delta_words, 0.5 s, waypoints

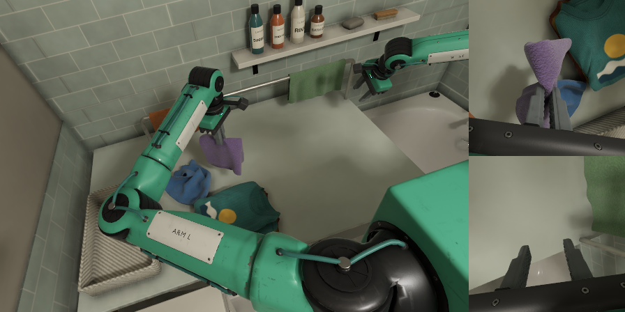R 382 636 829, -21 90 38, -21 -43 88, 44. L -119 584 600, 1 100 -1, -41 0 -91, 8. Base. Camera 820, -10 74 67, 99 13 0

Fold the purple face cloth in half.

R right 0 L left 106 up 4 near 40 ccw 12 close 3 B500500500
